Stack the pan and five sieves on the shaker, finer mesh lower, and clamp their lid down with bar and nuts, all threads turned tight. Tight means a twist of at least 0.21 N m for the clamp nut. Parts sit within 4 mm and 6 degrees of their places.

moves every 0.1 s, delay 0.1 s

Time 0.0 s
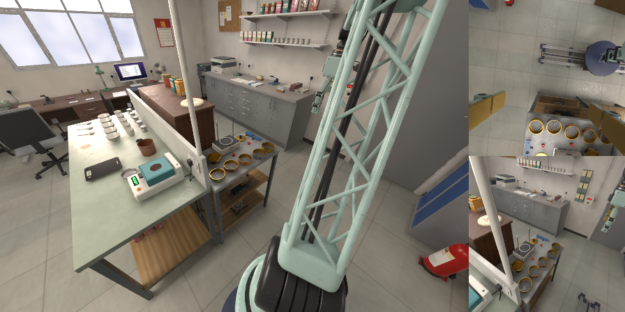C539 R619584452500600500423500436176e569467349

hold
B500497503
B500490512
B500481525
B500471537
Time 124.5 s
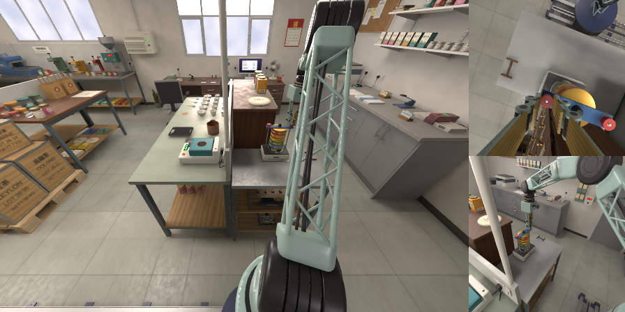C539 R599627498500600501401500485028e567501391

R500500499499540500500
R500500499500540500500
R500500499500540500500
R500500499500541500500
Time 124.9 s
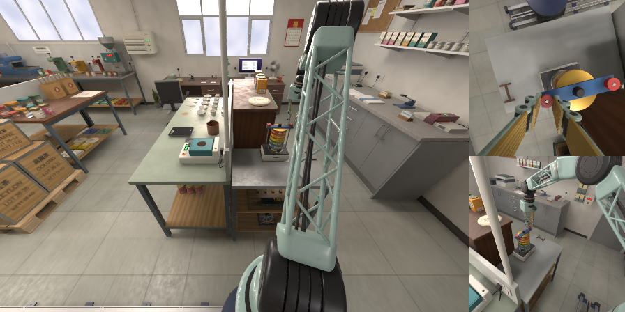C539 R599627498500600501415500553028e567501391

R500500499499541500500
R500500499499540500500
R500500499500540500500
R500500499500540500500
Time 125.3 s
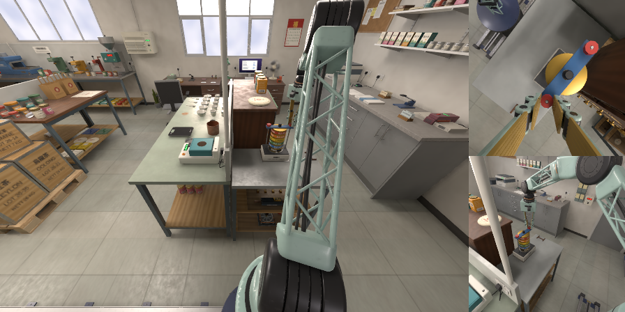C539 R599627498500600500462500593028e567501391

R500500499500540500500
R500500500500540500500
R500500500500540500500
R500500500500540500500
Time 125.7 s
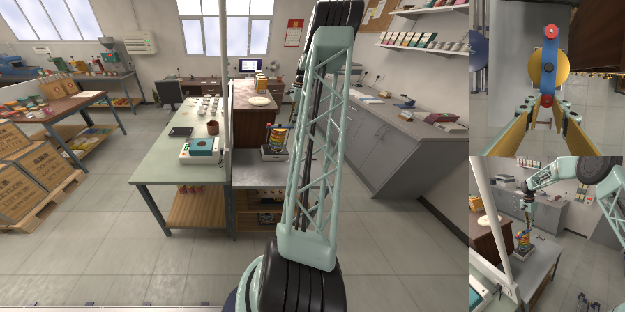C539 R599627498500600500523500597028e567501392

R500500500500540500500
R500500500500540500500
R500500500500540500500
R500500500500540500500
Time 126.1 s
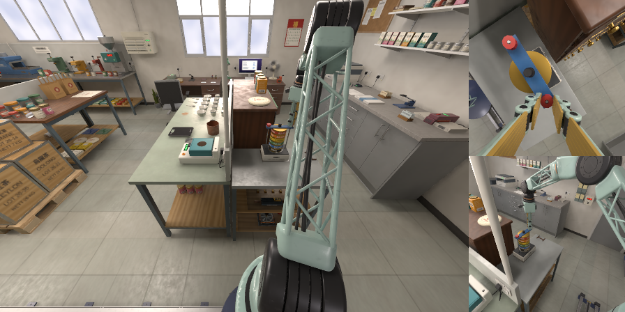C539 R599627498500600500575500566028e567502392

R500500500500541500500
R500500500500540500500
R500500500500536500500
R500500500501530500514
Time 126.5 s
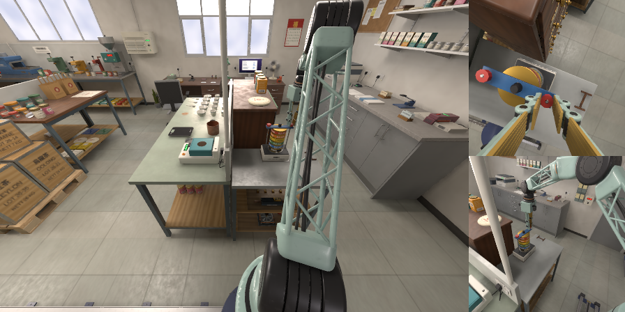C539 R599627498500600500599500510028e567502392

R500500500501517500500
R500500500500505500500
hold
R500500500500498500500
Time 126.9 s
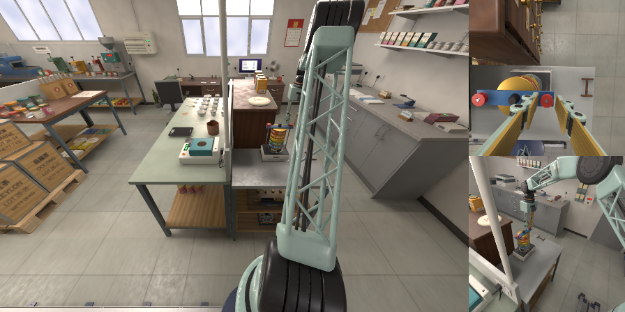C539 R599627498500600500599500488042e567501391

R500500500500487500500
R500500500500474500500
R500500500500466500500
R500500500500462500500
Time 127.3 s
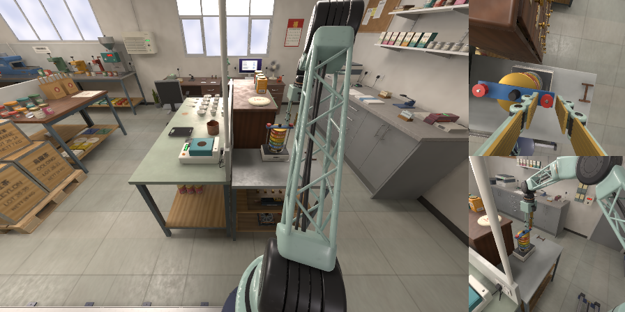C539 R599627498500600500599500515042e567501391

R500500500500460500500
R500500500500459500500
R500500500500459500500
R500500500500460500500
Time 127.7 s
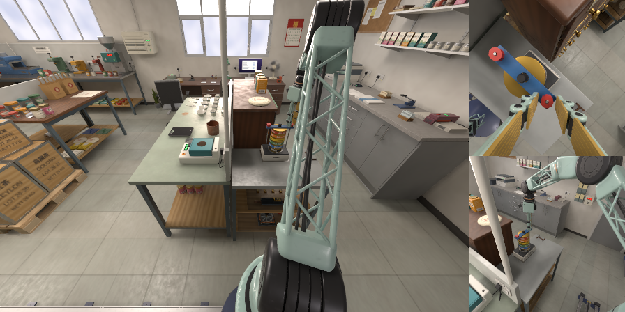C539 R599627498500600500577500564042e567501391

R500500500500460500500
R500500500500460500500
R500500500500460500500
R500500500500460500500
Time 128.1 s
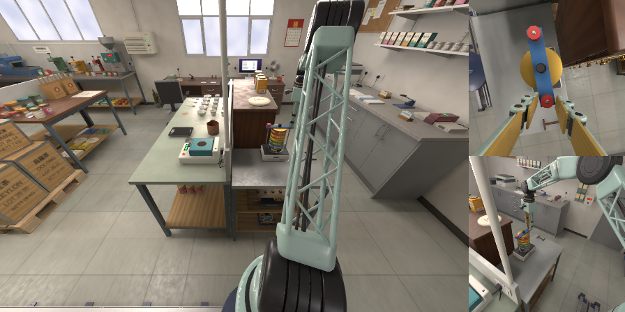C539 R599627498500600500517500598042e567501391

R500500500500460500500
R500500500500460500500
R500500500500460500500
R500500500500460500500
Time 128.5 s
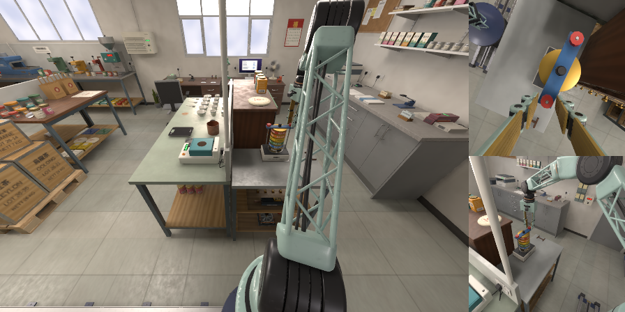C539 R599627498500600500457500590042e567501391

R501500500500460500500
R500500500500460500500
R500500500500460499500
R500500500500460499500
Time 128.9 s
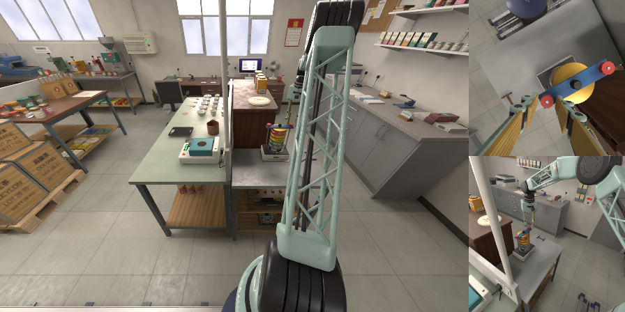C539 R599627498499600500416499555042e567501391

R500500500500460500500
R500500500500460500500
R500500500500460500500
R500500500500460500500
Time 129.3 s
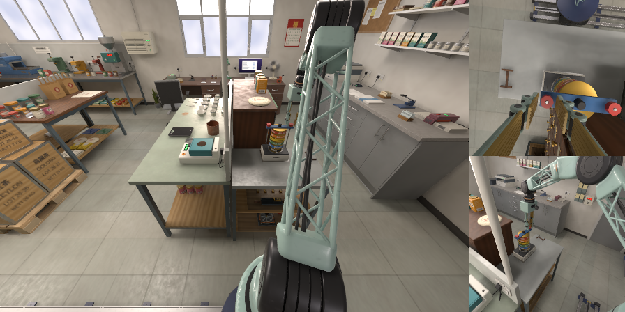C539 R599627498500600500401500487042e567501391

R500500500500460500500
R500500500500460500500
R500500500500460500500
R500500500500460500500
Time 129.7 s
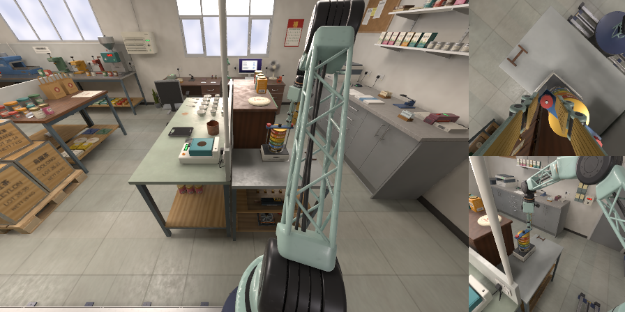C539 R599627498500600500422500438042e567501391

R500500500500460500500
R500500500500460500500
R500500500500460500500
R500500500500460500500
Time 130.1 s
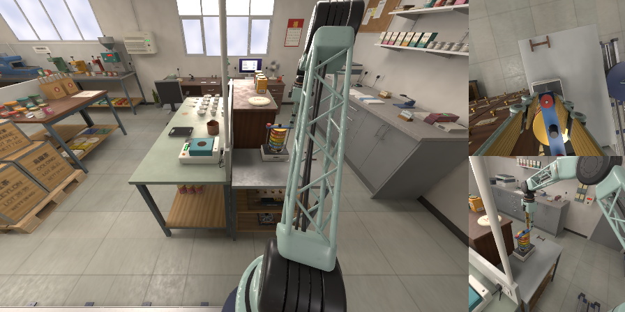C539 R599627498500600500480500402042e567501392

R500500500500460500500
R500500500500460500500
R500500500500460500500
R500500500500459500500
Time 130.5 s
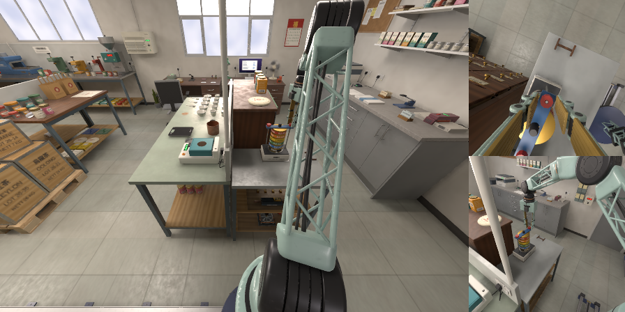C539 R599627498500600500534500406042e568502392

R500500500500460500500
R500500500500464500500
R500500500500471500500
R500500499500483500500
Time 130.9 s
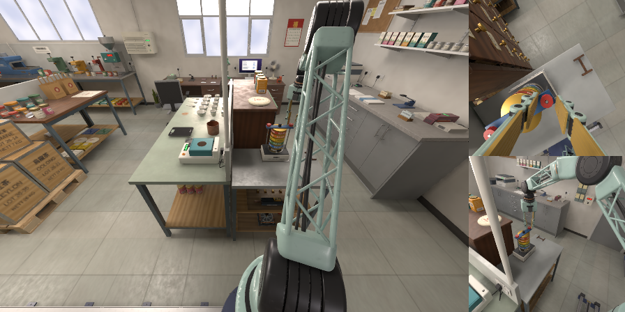C539 R599627498500600500581500442042e567502392

hold
hold
R500500501500501500460
R500500500500500500460
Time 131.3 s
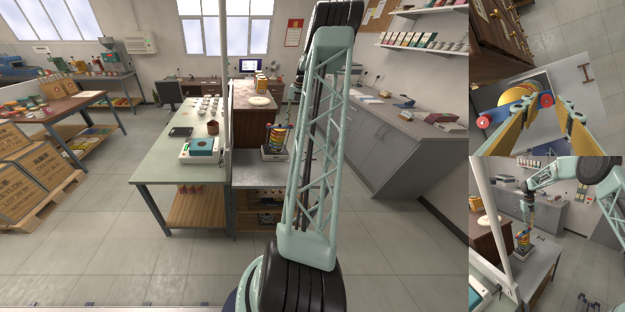C539 R599627498500600500589500455042e567502392

R500500500500500500460
hold
hold
hold
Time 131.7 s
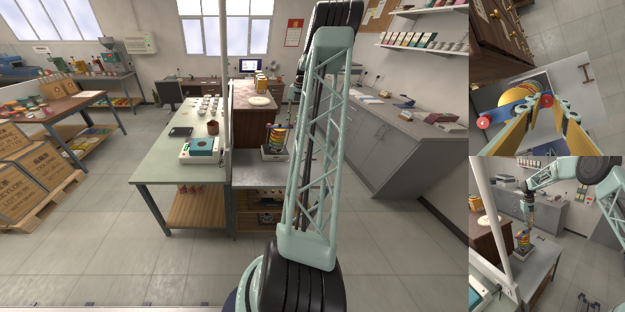C539 R599627498500600500589500455028e567502392

R500500500500513500500
R500500500500527500500
R500500500500535500500
R500500500500538500500
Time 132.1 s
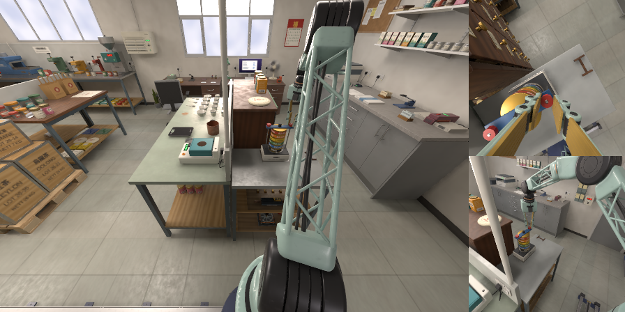C539 R599627498500600500574500432028e567502392

R500500500500540500500
R500500500500540500500
R501500500500540500500
R501500500500540500500
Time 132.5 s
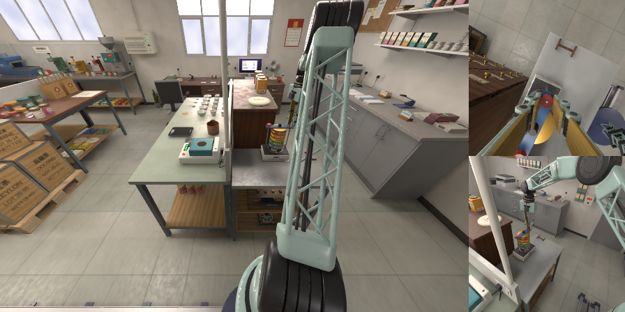C539 R599627498500600500521500402028e567502392

R500500500500541500500
R500500500500540500500
R500500499500540500500
R501500499500540500500
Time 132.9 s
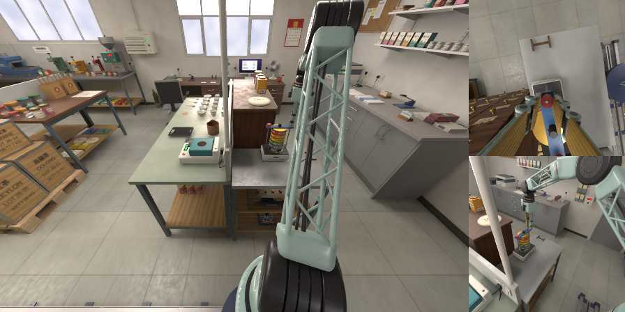C539 R599627498500600500460500408028e567502392

R501500499500540500500
R500500499500541500500
R500500499500541500500
R500500499499540500500
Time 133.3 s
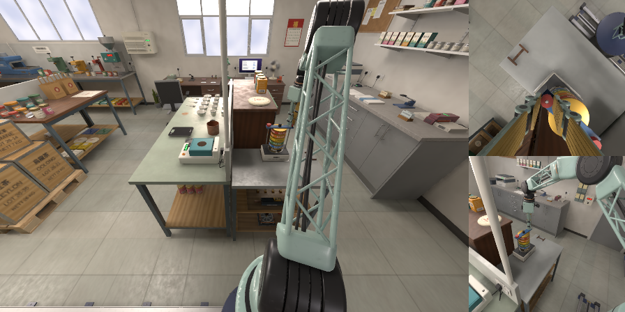C539 R599627498500600501410500456028e567501391

R500500499499540500500
R500500499500540500500
R500500499500540500500
R500500499499540500500
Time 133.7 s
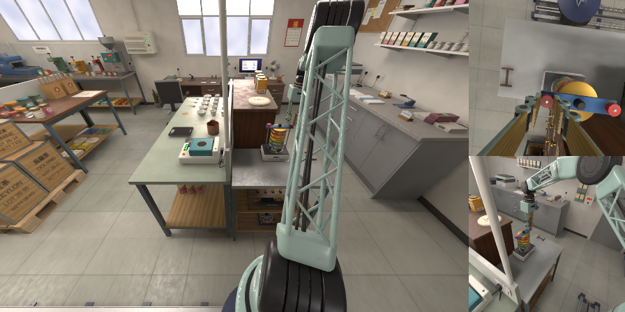C539 R599627498500600501401500517028e567501391

R500500499499540500500
R500500499500540500500
R500500499500540500500
R500500499500540500500
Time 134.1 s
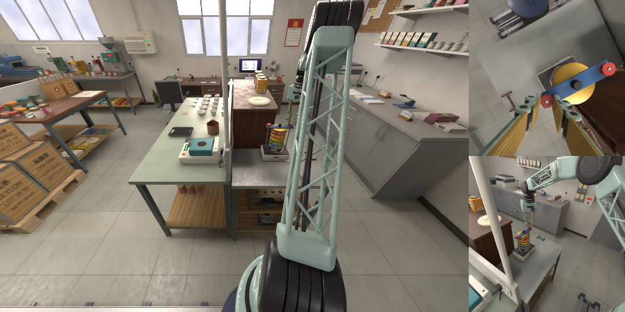C539 R599628498500600500424500565028e567501392

R500500499500541500500
R500500499500540500500
R500500499500540500500
R500500499500540500500
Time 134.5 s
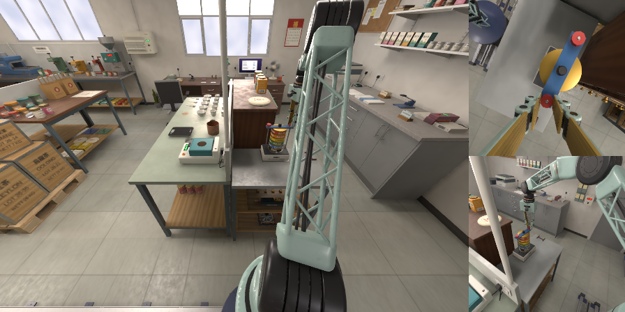C539 R599628498500600500484500599028e567501392

R500500499500540500500
R500500499500541500500
R500500500500541500500
R500500500500540500500
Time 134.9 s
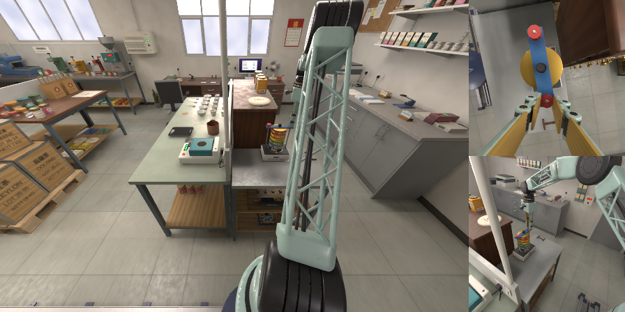C539 R599628498500600500538500592028e567502392

R500500500500540500500
R500500500500540500500
R500500500501540500500
R500500500501540500500
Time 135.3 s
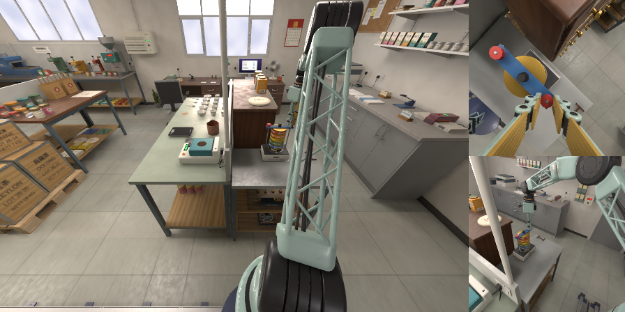C539 R599628498500600500585500553028e567502392

R500500500500539500500
R500500500500536500500
R500500500500530500514
R500500500500517500500
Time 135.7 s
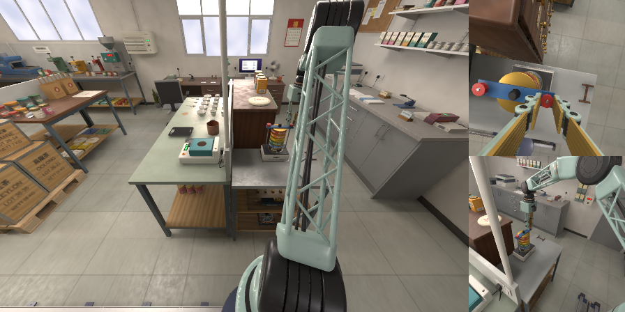C539 R599628498500600500600500493030e567502392

R500500500500506500500
hold
R500500500500497500500
R500500500500486500500
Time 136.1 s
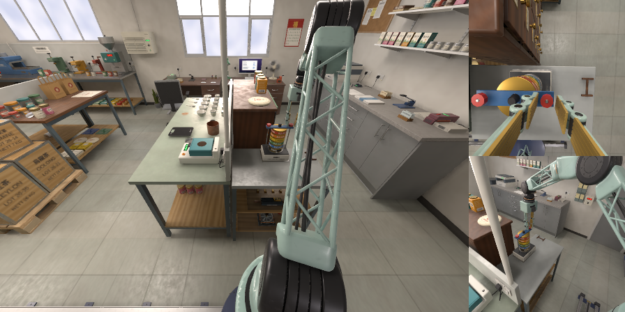C539 R599628498500600500599500488042e567501392

R500500500500474500500
R500500500500466500500
R500500500500462500500
R500500500500460500500
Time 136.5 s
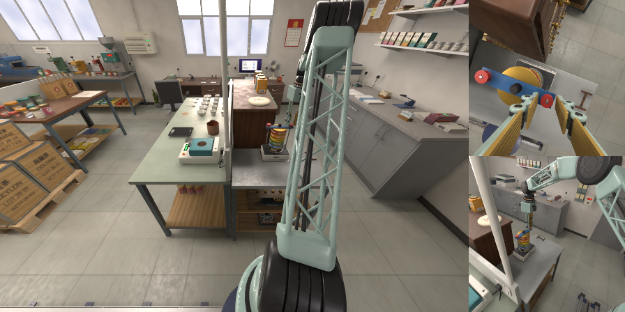C539 R599628497500600500593500537042e567501392

R500500500500460500500
R500500500500460500500
R500500500500461500500
R500500500500461500500
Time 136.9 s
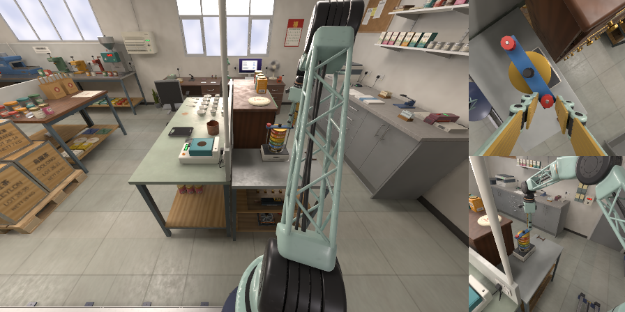C539 R599628498500600500554500584042e567501392

R500500500500460500500
R500500500500460500500
R500499500500461500500
R500500501500461500500
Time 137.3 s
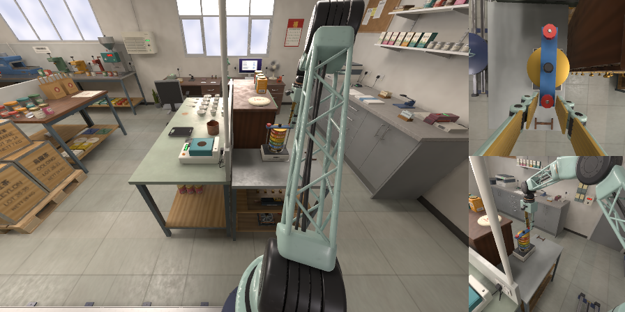C539 R599628498500600500503500600042e567501392

R500500500500460500500
R500500500500460500500
R500500500500461500500
R500500500500461500500
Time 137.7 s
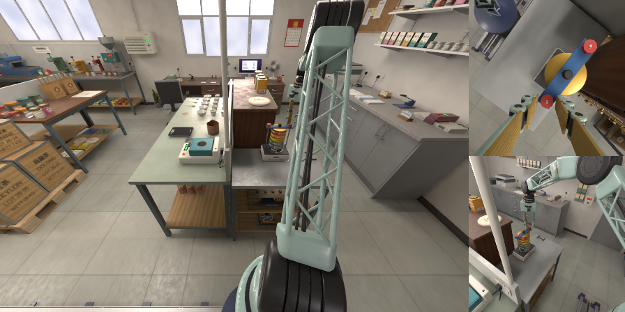C539 R599627498500600500445500583042e567501392

R500500500500461500500
R500500500500460500500
R500500500500460500500
R500500500500461500500
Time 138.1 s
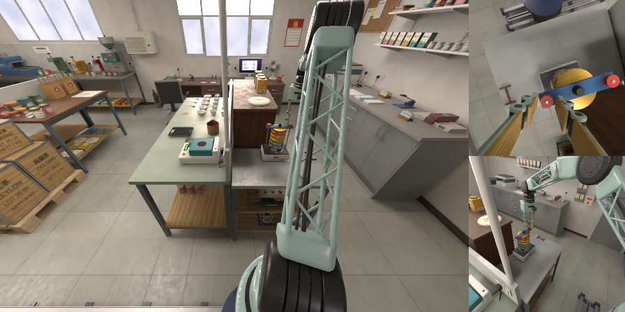C539 R599628498500600500407500536042e567502392

R500500500500461499500
R500500500500460499500
R500500500500460500500
R501500500500460500500
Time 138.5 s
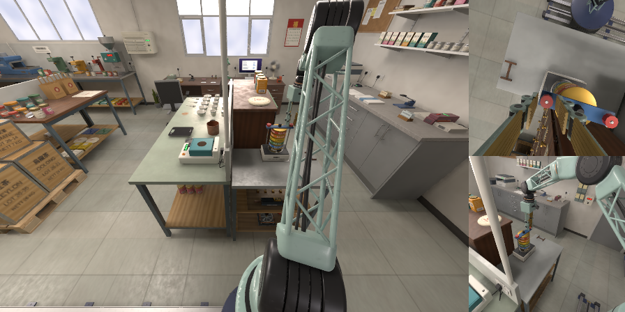C539 R599628498500600500403500476042e567501392

R500500500500461500500
R499500500500461500500
R500500500500460500500
R501500500500460500500
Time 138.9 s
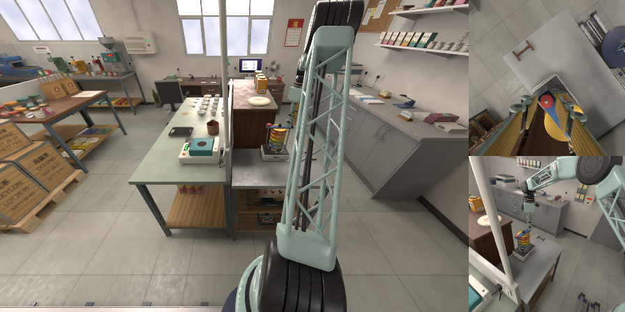C539 R599628498500600500434500424042e567501392

R500500500500461500500
R500500500500461500500
R500500500500460500500
R500500500500461500500
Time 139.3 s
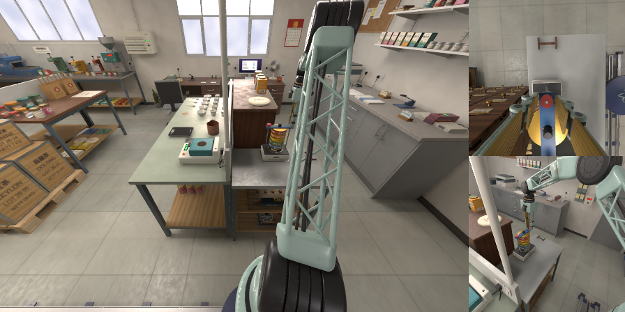C539 R599628498500600500490500400042e567501392

R500500500500464500500
R500500500500468500500
R500500500500479500500
hold
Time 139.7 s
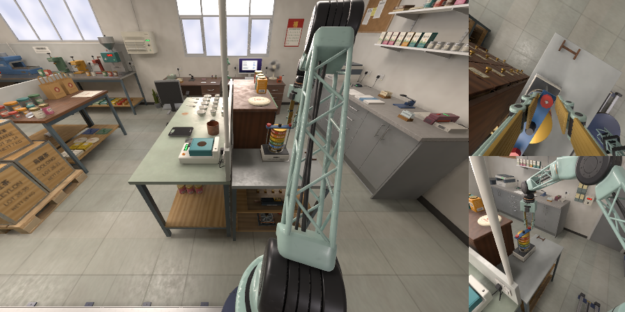C539 R599628498500600500543500410042e567502392

R500500500
R500501500500501500460
R500500500500500500460
R500500500500500500460
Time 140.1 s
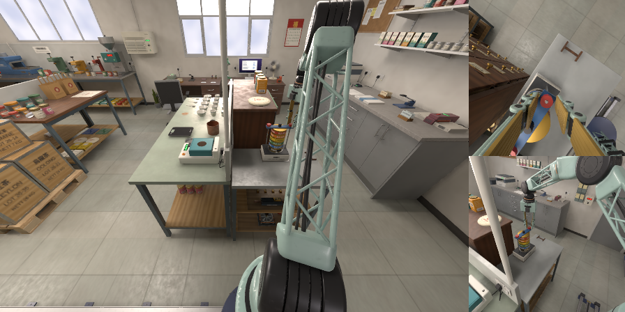C539 R599628498500600500544500410037e567502392

R500500500500500500469
hold
hold
R500500500500513500500
R500500500500527500500
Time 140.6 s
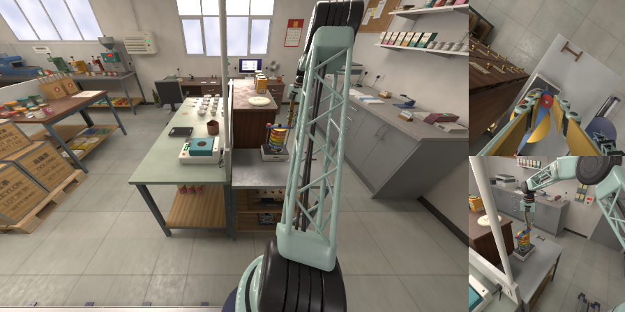C539 R599628498500600500544500410029e567502392

R500500500500535500500
R500500500500538500500
R500500500500540500500
R500500499500540500500
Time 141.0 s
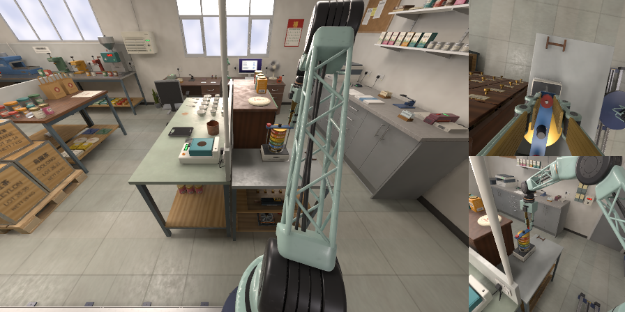C539 R599628498500600500488500401029e567502392

R500500499500540500500
R500500499500540500500
R500500499500540500500
R500500499500540500500
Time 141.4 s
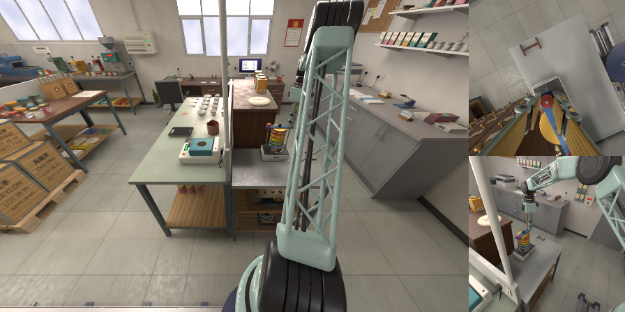C539 R599628498500600500438500422029e567502392

R500500499500540500500
R500500499500540500500
R500500499500540500500
R500500499500541500500
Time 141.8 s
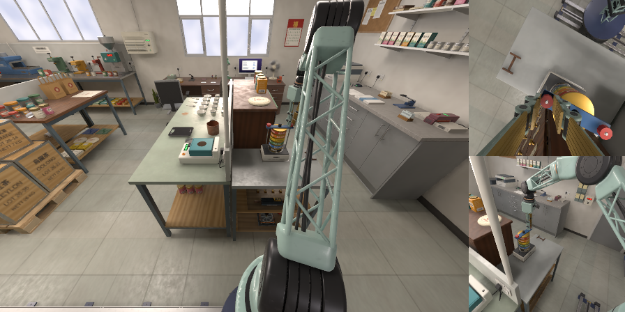C539 R599628498500600500402500480029e567502392

R500500499500541500500
R500500499500540500500
R500500499500540500500
R500500499500540500500
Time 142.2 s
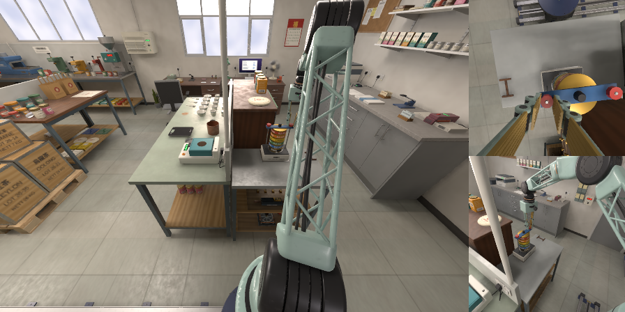C539 R599628498500600500409500541029e567501392

R500500499500540500500
R500500499500540500500
R500500499500540500500
R500500499500541501500
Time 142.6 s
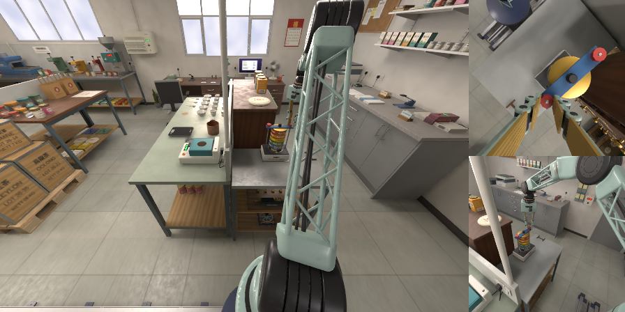C539 R599628498500600500443500582029e567501391

R500500500500541501500
R500500500500541500500
R500500500500539500500
R500500499500534500500
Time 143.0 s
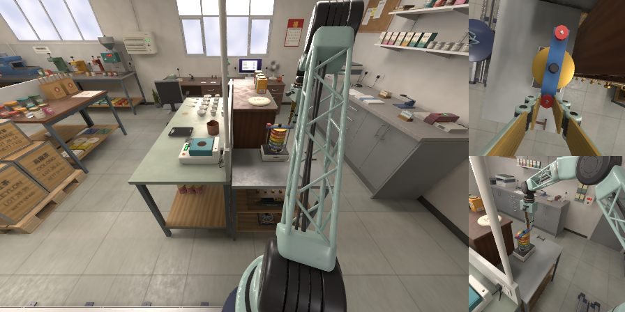C539 R599628498500600500509500600027e567502392

R500500499500532500500
R500500499500533500500
R500500499500534500500
R500500499500535500500
